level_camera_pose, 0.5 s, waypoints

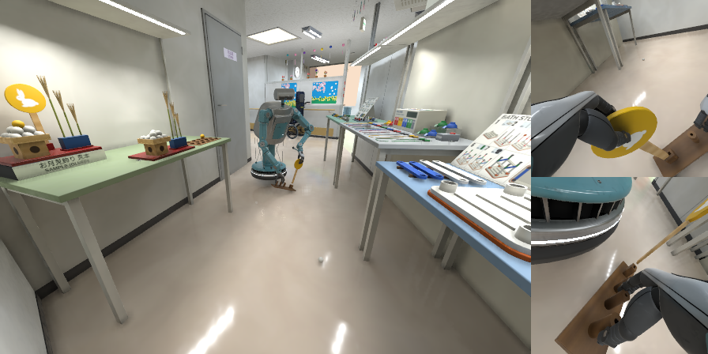R 143 874 2055, -24 96 -14, 80 28 53, 78, tips 14 3 125, 21 96 127, 4 95 126. L 390 685 2200, -32 93 -18, -51 -1 86, 4, tips 15 -38 124, 21 -56 125, 4 -57 125. Base. Camera 1036, -1 37 93, 100 1 0
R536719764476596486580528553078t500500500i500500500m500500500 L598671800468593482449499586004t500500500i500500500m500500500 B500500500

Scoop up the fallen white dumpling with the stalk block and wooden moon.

R536718764477596487581527553063t499515500i499495501m501492499 L608671804468593482449499586000t503480493i499513495m501506498
